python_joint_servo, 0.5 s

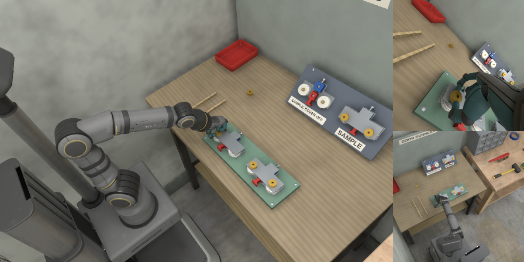R joints 35 -16 26 127 15 31 -11, 433 -29 41, 0 0 -100, 99 -13 0, 9, tips 12 24 90, 22 55 92, 5 38 53. Torso joints 386. Base. Camera 102 -607 891, 25 59 -77, 80 -57 -17
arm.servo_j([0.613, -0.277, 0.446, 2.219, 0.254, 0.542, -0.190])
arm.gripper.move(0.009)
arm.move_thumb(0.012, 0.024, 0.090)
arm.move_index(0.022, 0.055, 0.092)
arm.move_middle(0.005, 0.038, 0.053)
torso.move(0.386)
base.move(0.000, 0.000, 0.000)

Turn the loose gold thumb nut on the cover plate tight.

arm.servo_j([0.830, -0.331, 0.737, 2.216, 0.004, 0.562, 0.359])
arm.gripper.move(0.000)
arm.move_thumb(0.018, 0.039, 0.083)
arm.move_index(0.018, 0.039, 0.083)
